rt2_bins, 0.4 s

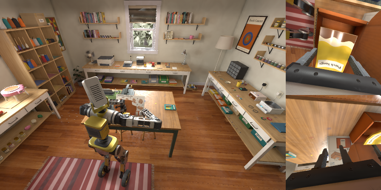R 445 -268 150, 53 31 -79, -51 86 0, 38. L 411 -7 106, 0 0 -100, 98 19 0, 102. Base. Camera -634 -618 1234, 79 25 -56, 31 -95 0

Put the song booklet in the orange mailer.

0 128 128 128 128 128 128 167 129 128 100 128 128 128 29 128 128 128
